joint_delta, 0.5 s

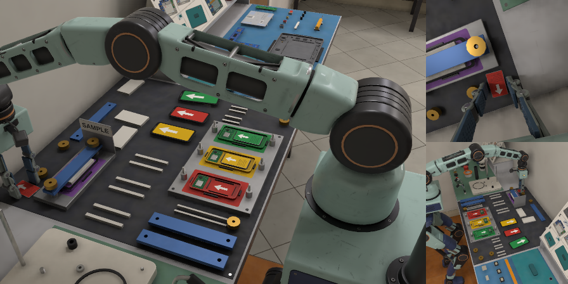R joints -3 73 5 40 -5 67 12, 718 56 806, 0 0 -100, 9 100 0, 43. Torso joints 341. Base. Camera 51 548 1477, 30 -73 -62, -93 -38 0

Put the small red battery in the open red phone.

R499504499501499495501490 B500500500
